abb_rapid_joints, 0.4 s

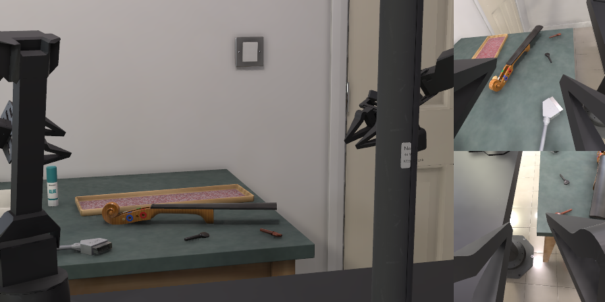R joints 28 -8 118 61 64 76, 301 -165 201, -12 82 -56, 97 22 11, 36. L joints -25 -12 127 68 87 36, 362 405 216, 29 -89 -36, -89 -11 -44, 66. Camera -1058 425 461, 96 -23 -18, -24 -97 -1
T_ROB_R: MoveAbsJ [27.6,-8.1,117.6,60.7,63.7,75.8], vmax, fine, tool0;
T_ROB_R: g_MoveTo 36.0;
T_ROB_L: MoveAbsJ [-25.4,-11.8,126.8,67.8,87.4,35.8], vmax, fine, tool0;
T_ROB_L: g_MoveTo 66.0;

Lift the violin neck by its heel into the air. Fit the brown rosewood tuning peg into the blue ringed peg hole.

T_ROB_R: MoveAbsJ [36.4,-1.4,108.3,42.9,61.6,76.2], vmax, fine, tool0;
T_ROB_L: MoveAbsJ [-9.6,-3.8,118.9,62.3,79.2,12.5], vmax, fine, tool0;
